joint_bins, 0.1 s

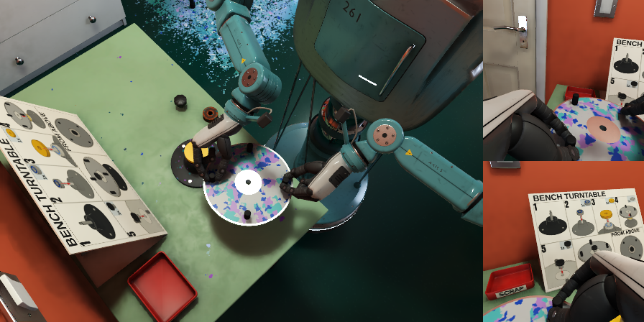R joints 27 23 -60 110 -17 -74 122, 480 -49 134, 44 52 -73, 77 -64 0, 2, tips 15 35 123, 16 58 124, 6 45 63. L joints 37 44 -90 129 -24 -72 143, 367 72 135, 34 -63 -70, -88 -47 0, 1, tips 15 -35 124, 17 -58 125, 7 -45 63. Torso joints 365. Base. Camera 666 201 899, -31 -28 -91, -73 68 4

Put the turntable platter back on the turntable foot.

128 141 134 134 137 133 127 0 128 128 128 128 128 128 128 128 128 131 112 129 123 133 118 123 0 128 128 128 128 128 128 128 128 128 127 128 128 128
